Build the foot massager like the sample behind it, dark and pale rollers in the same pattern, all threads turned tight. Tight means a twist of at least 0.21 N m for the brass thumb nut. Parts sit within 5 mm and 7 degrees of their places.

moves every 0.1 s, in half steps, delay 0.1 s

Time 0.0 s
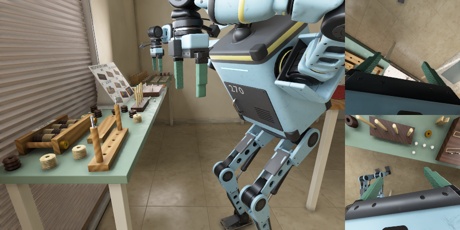C518 R470527554499600499463500593110e536482594 L504525369501600500537500407110e570485333

hold
R500494500 L500494500e495510497
R500482500e497496505 L500480500e486522493
R500466500e495488507 L500464500e480520494
R500454500e495476505 L500452500e479510498
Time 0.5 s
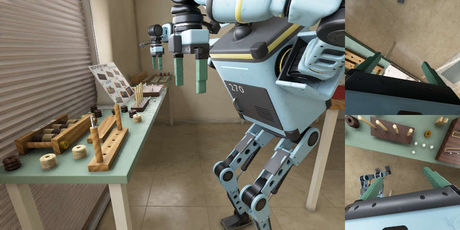C518 R470524554499600499463501593110e535481594 L504521369500600500537500407110e569487332

R500448500e497470503 L500448500e482500502
R500454500500500500500e497470503 L502454500498500500500e486492503
R500458500e499470504 L500460500e491488504
R500460500e499470504 L500462500500500500500e491484504
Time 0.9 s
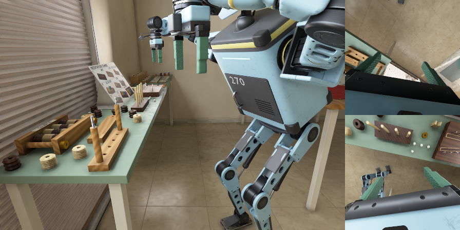C518 R470512554499600499463500593110e534473595 L504509369500600499537500407110e564486333

R500462500e497470503 L500462500e493482506
R500464500e497470503 L500464500e495476505
R500476500e495474505 L498476500e501474504
Re495490505 L498494500e502484502
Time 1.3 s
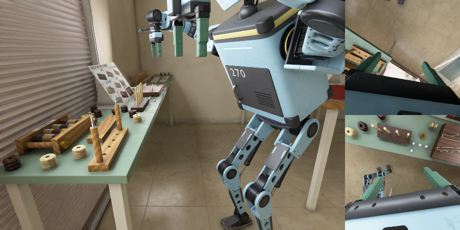C518 R470504554499600499463500593110e533467596 L504502369500600500537500407110e563481334

R498502498
hold
R500496500500500500500 L500496500500500500500
hold
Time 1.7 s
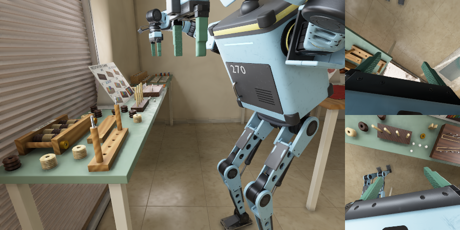C518 R470505554499600499463500593110e533467596 L504503369500600500537500407110e564481334

hold
hold
R499500504
R498502509498498500500
R499502513498496500500
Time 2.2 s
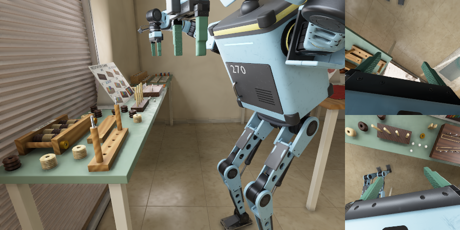C518 R470505554499600499463500593110e533467596 L504503369500600500537500407110e564481334

R497502517498496500500
R496504519498496500500
R494506522496494501500
R495508524497492503500e506524509
